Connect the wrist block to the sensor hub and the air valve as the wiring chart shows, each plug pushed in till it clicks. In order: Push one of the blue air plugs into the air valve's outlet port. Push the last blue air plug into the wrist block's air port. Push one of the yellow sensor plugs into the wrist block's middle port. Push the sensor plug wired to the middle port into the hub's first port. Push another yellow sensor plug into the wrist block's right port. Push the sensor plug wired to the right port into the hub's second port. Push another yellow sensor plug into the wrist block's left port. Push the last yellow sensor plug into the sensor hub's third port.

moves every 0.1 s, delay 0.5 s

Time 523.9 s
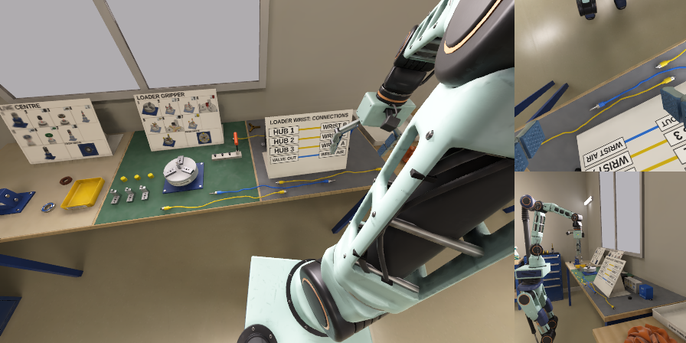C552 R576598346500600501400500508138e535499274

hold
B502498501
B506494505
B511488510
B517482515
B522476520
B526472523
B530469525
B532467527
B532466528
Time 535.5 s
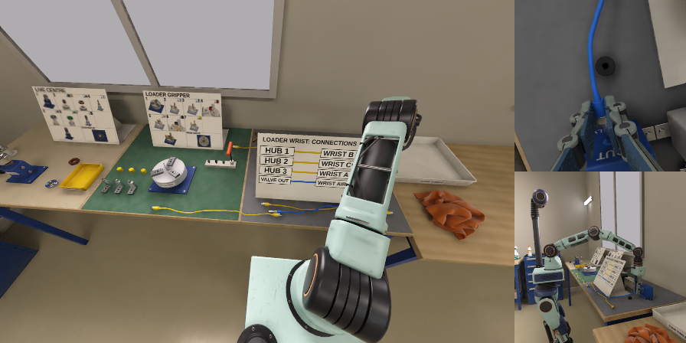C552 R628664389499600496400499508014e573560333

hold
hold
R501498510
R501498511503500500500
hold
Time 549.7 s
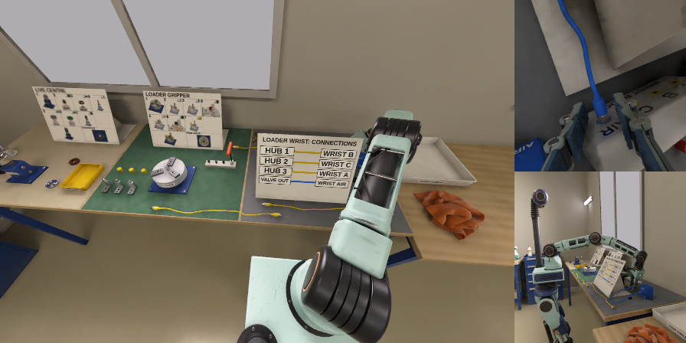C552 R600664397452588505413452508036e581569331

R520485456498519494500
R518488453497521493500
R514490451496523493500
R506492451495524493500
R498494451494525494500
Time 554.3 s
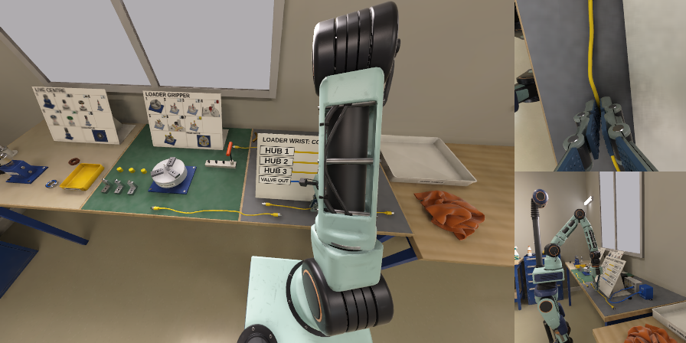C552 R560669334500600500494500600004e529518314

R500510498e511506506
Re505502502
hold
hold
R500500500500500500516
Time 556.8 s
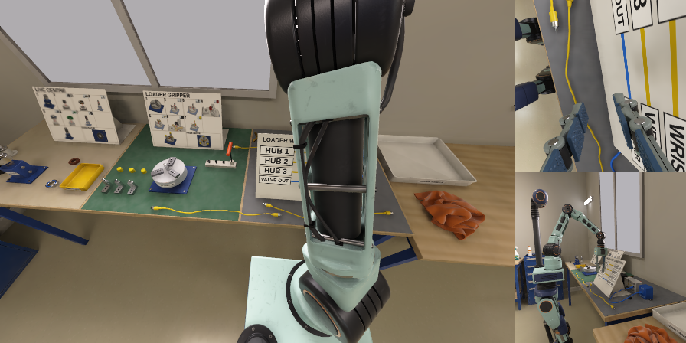C552 R556628350500600492498508600036e514509296

R496471540494503500500
R496481541492504500500
R495496539490504501500
R496508534489504501500
R497514526491504501500
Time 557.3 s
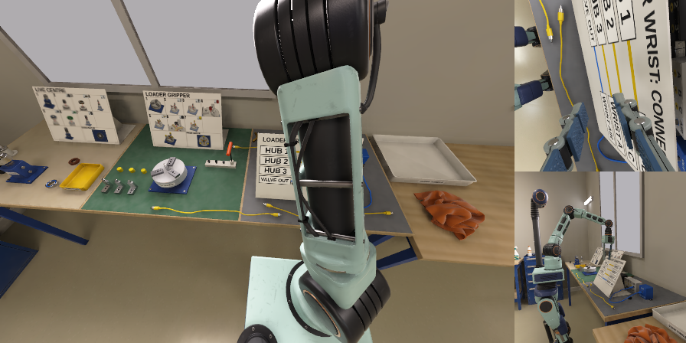C552 R554605368500599487500513599036e512514304

R498515517494502502500
R499509508497501502500
hold
hold
hold
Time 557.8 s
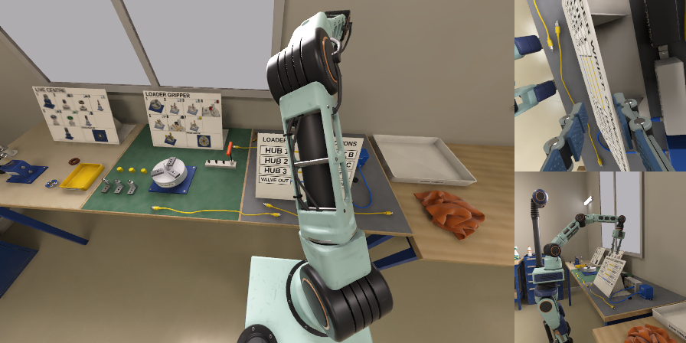C552 R552600388499595470507530595036e520535328

R499505497497500500500
R499510494494500500500
R499512493492499501500
R499511493493499501493
R500512492494500500500
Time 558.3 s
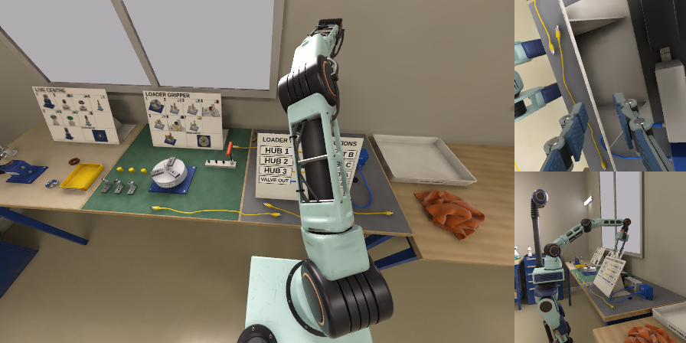C552 R552603391497594466509534594036e524540332

R500512492496500500486
R499513492496500501500
R499512493497500501500
R500508496498500500500
hold
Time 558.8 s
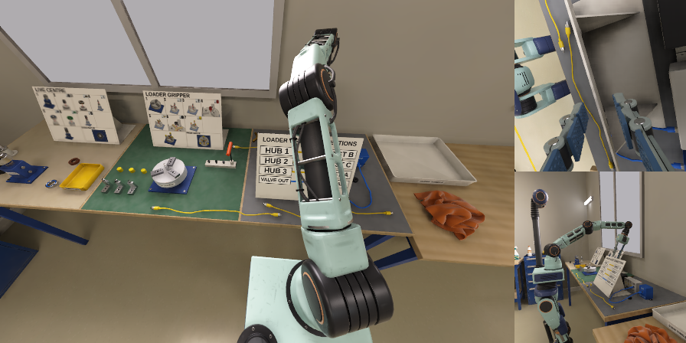C552 R551609388497590456507544589031e524546335

R500500500
R500500500500500500480
hold
hold
hold
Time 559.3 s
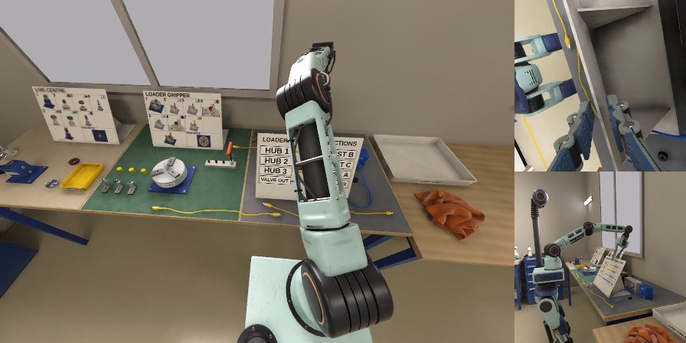C552 R551614384496587451507549587020e523547336

hold
hold
hold
hold
R499497498
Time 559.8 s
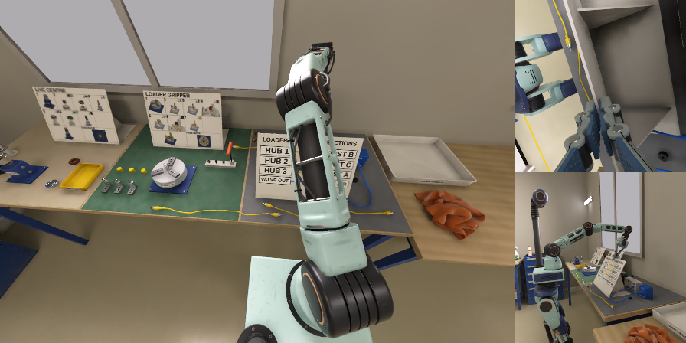C552 R551614384496587451507549587003e523547336

R498494496
R496494491
R495497486e485488491
R494498483
R494499485
R497502490
R498504495
R500504499
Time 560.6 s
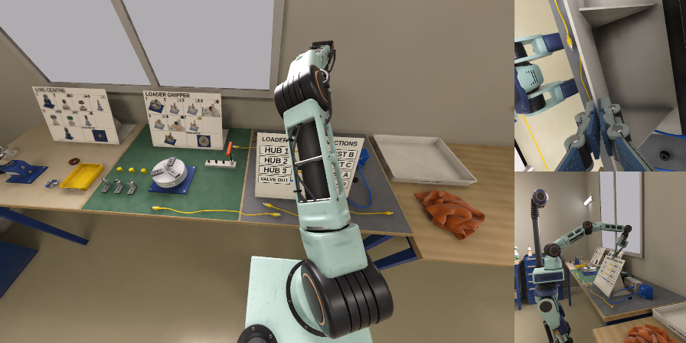C552 R550613382496587451507549587003e521544334

hold
hold
hold
hold
hold
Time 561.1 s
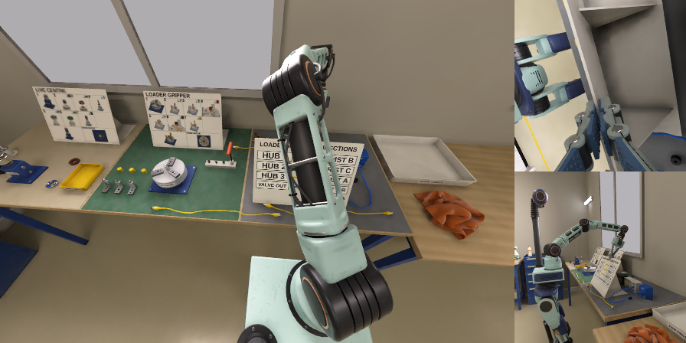C552 R547614376496587451507549587003e516540330

hold
hold
R500501499500500500530
hold
hold
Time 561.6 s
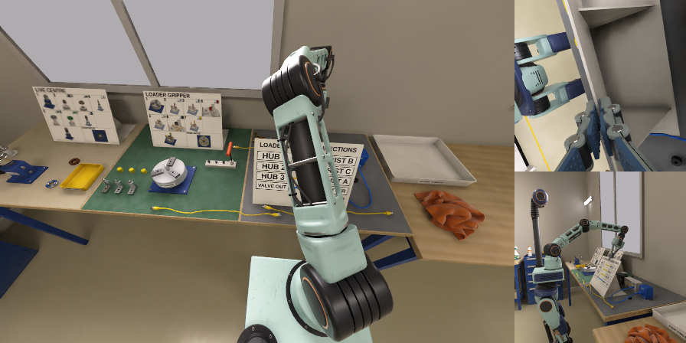C552 R548614376496587451507549587003e516540330

hold
hold
hold
R500496503501500500500
R500487508502500500500
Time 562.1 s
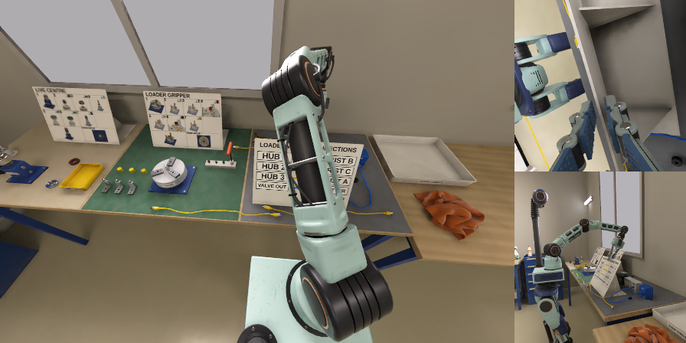C552 R548615375496587451507549587029e515540330

R500479511503500501500
R500474512504500501500
R498475508504500501500
R495482499505500501500
R490491487507500501500
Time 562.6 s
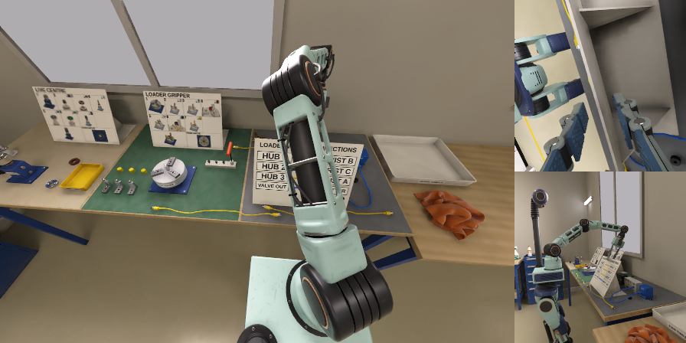C552 R548612377496588452507548587036e516539330

R484495474509500502500
R480500464511500502500e476457448
R479508459512500502500
R478518458512500502500
R482530463509500502500
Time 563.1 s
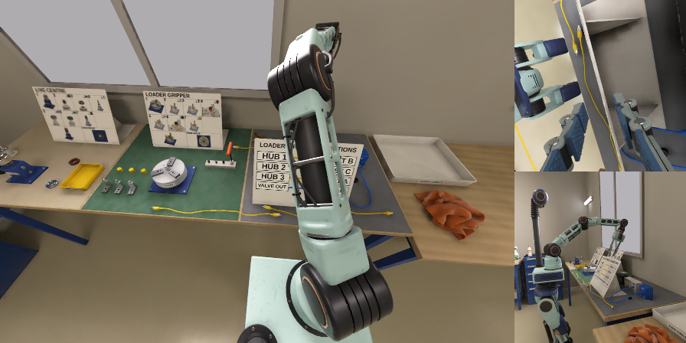C552 R545602378494592461506540592036e516531324

R485540469506500501500
R488545474505500501500
R488546476505500501500
R489545476505500501500
R488547476505500501500e495501498
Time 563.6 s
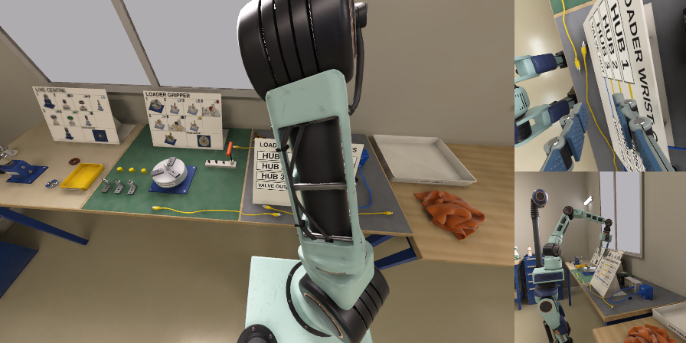C552 R535607359491598480505521598036e509512299

R488547477506500501500e495503503
R489545477506500501500e498503507
R490543478506500501500e501504511
R491537481505500501500e502506513
R494527486503501501500
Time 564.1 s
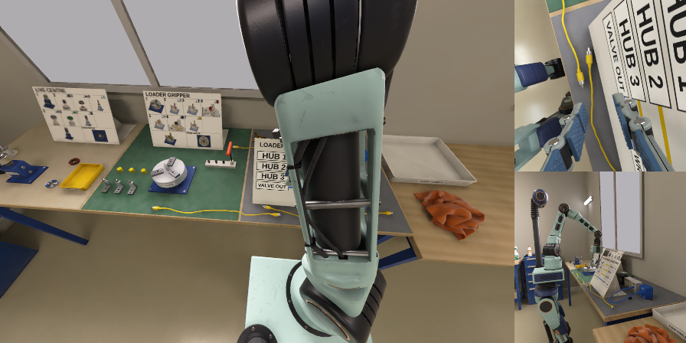C552 R527635343489599491505510599036e508507289

R496516491502500501500
R498507496
R499502499501500500500
hold
hold
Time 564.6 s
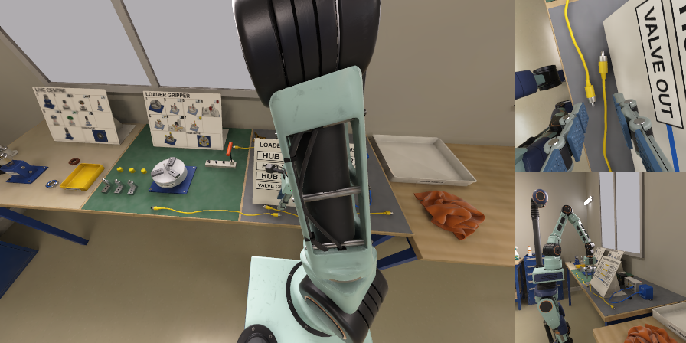C552 R522656332487599499505501600036e508510295

R498510496500502500488
R496521493500504500485
R496528494500504500500
R496528496
R497522498
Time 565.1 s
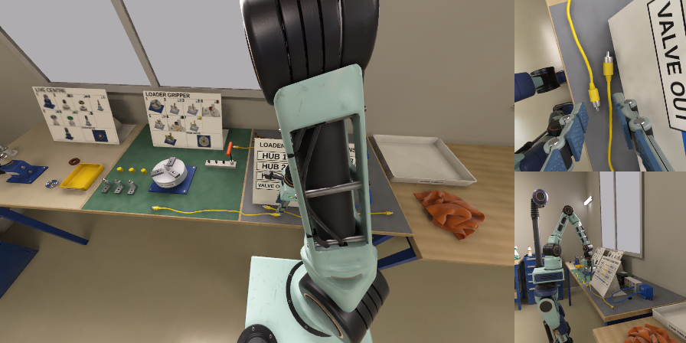C552 R522658331487599501505500600036e509511296

R498513500
R499506500
hold
hold
R500501500500501500479
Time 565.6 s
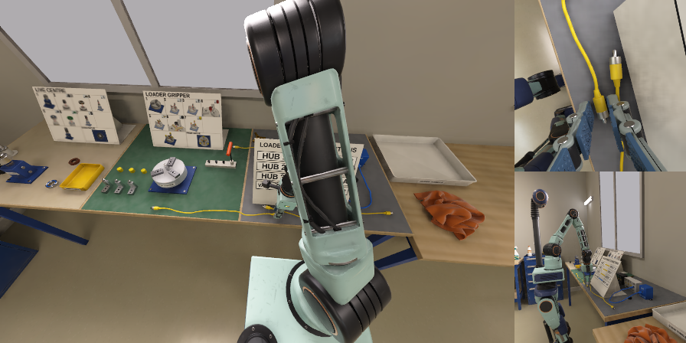C552 R520671328488599501510500600021e508518308

hold
hold
hold
R500499500
R500492500
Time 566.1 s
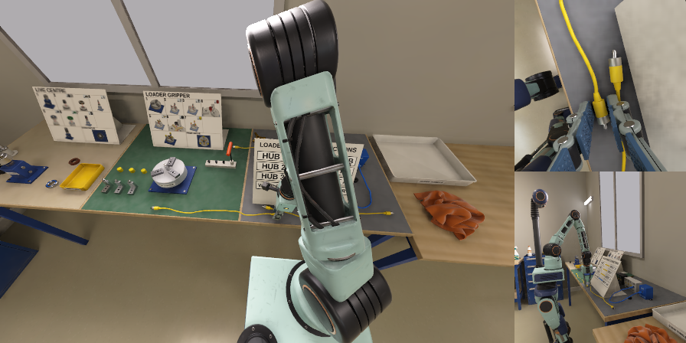C552 R520673328488599502510500599018e509519309

R500483499
R501477499
R502475499499500500500
R502484500
hold
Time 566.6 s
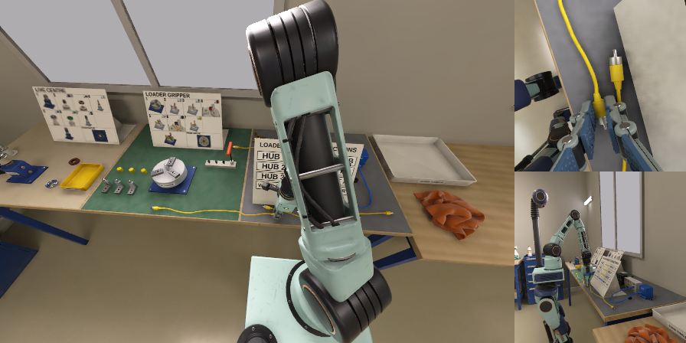C552 R520671328487599502510500599014e509518308

hold
hold
hold
R495489501500496500500
R489478502500492500500
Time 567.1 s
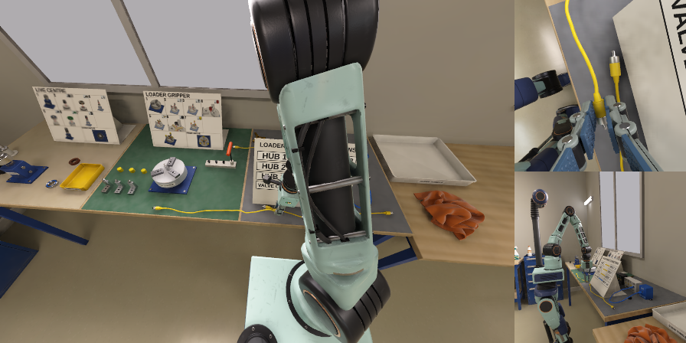C552 R520662328487599501510500599014e510512299

R478474504500484500500
R467474507500476500500e490492473
R459477511499471499500
R457481513499470500500
R457485517500469500500
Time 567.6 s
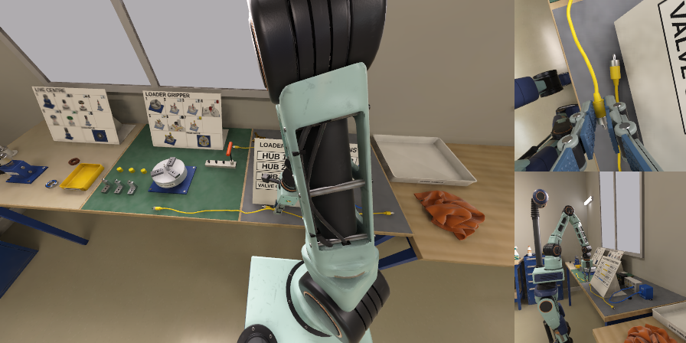C552 R519659328487599501506500600014e509511296

R459488520500469501500
R460491524500469501500
R463494529500469500500
R468498537500470500500
R473501544499472500500
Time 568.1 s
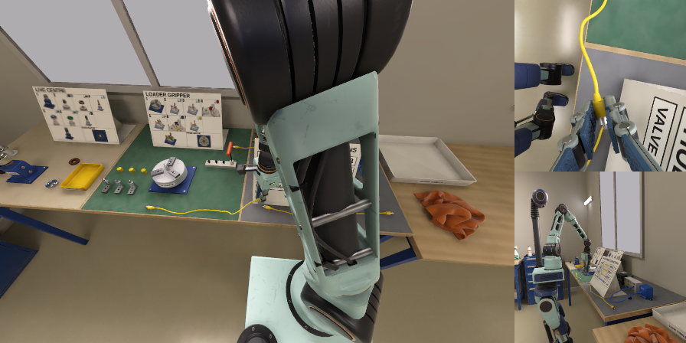C552 R497646335489599494453500588014e503508284

R483505549499477500500e483530534
R493508553500481500500e488532535
R502510553501485500500
R509510553501489500500
R515509551501494500500
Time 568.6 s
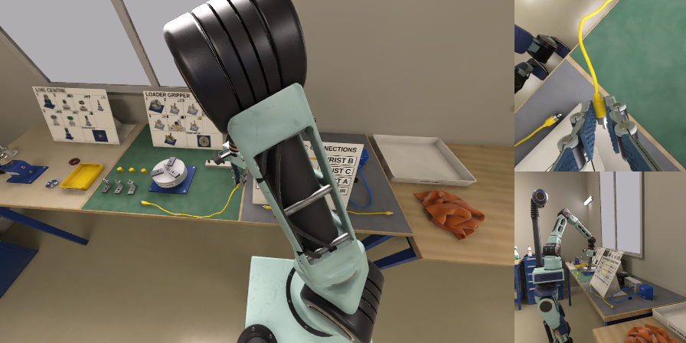C552 R478643353496599487412502548014e493518295

R521508549501497500500
R528505544501500501500
R534500538501503501500
R543495528502507501500
R549492517502509502500
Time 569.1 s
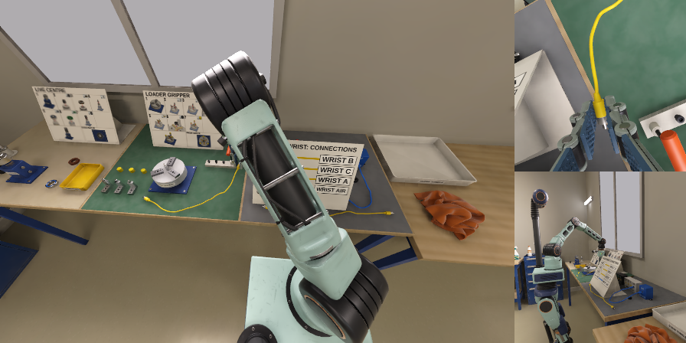C552 R479648382500599486403504524014e491536316

R552492506501511502500e522490504
R554495499501511501500e520489502
R555499496500510500500e521491503
R555503495499510500500e522496505
R555506494499509500500
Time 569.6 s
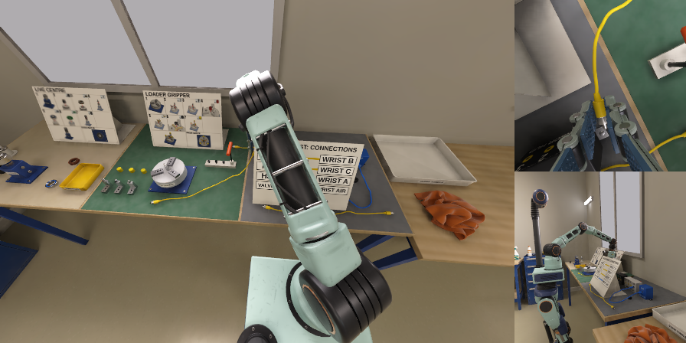C552 R500647400497599487405501532014e503543328

R553508494499507500500
R552510494499504499500
R552513495
R549514495499498499500
R545514495499495500500
